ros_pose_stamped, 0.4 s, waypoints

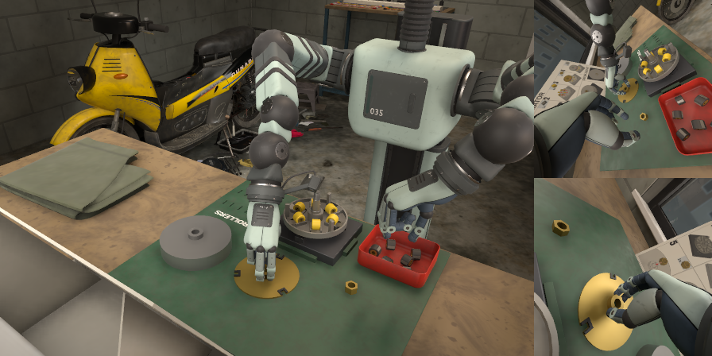R 658 -5 21, 1 -1 -100, 88 47 0, 19, tips 13 22 104, 20 54 105, 4 54 105, -8 34 49. L 576 184 128, 0 0 -100, -43 91 0, 14, tips 13 -21 105, 13 -58 106, 6 -36 62, -9 -34 55. Base. Camera 1122 312 519, -72 -49 -49, -57 82 1
right_pose: {position: {x: 0.6580, y: -0.0049, z: 0.0212}, orientation: {x: 0.517, y: 0.856, z: -0.003, w: 0.007}}
right_gripper: {position: 0.0194}
right_thumb: {thumb_x: 0.0130, thumb_y: 0.0220, thumb_z: 0.1044}
right_index: {index_x: 0.0201, index_y: 0.0537, index_z: 0.1052}
right_middle: {middle_x: 0.0044, middle_y: 0.0543, middle_z: 0.1052}
right_ring: {ring_x: -0.0083, ring_y: 0.0345, ring_z: 0.0488}
left_pose: {position: {x: 0.5755, y: 0.1839, z: 0.1284}, orientation: {x: 0.218, y: -0.976, z: 0.002, w: 0.001}}
left_gripper: {position: 0.0141}
left_thumb: {thumb_x: 0.0128, thumb_y: -0.0207, thumb_z: 0.1049}
left_index: {index_x: 0.0130, index_y: -0.0582, index_z: 0.1055}
left_middle: {middle_x: 0.0057, middle_y: -0.0365, middle_z: 0.0623}
left_ring: {ring_x: -0.0085, ring_y: -0.0340, ring_z: 0.0553}
base: {forward: 0.0000, left: 0.0000, turn_left: 0.000}

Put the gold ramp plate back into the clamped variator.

right_pose: {position: {x: 0.6581, y: -0.0052, z: 0.0300}, orientation: {x: 0.516, y: 0.856, z: -0.004, w: 0.007}}
right_gripper: {position: 0.0044}
right_thumb: {thumb_x: 0.0160, thumb_y: 0.0530, thumb_z: 0.0914}
right_index: {index_x: 0.0181, index_y: 0.0389, index_z: 0.0992}
right_middle: {middle_x: 0.0044, middle_y: 0.0384, middle_z: 0.0983}
right_ring: {ring_x: -0.0083, ring_y: 0.0353, ring_z: 0.0480}
left_pose: {position: {x: 0.5769, y: 0.1838, z: 0.1275}, orientation: {x: 0.218, y: -0.976, z: 0.001, w: 0.002}}
left_gripper: {position: 0.0139}
left_index: {index_x: 0.0130, index_y: -0.0580, index_z: 0.1055}
left_middle: {middle_x: 0.0057, middle_y: -0.0365, middle_z: 0.0625}
left_ring: {ring_x: -0.0085, ring_y: -0.0333, ring_z: 0.0547}
base: {forward: 0.0000, left: 0.0001, turn_left: 0.000}
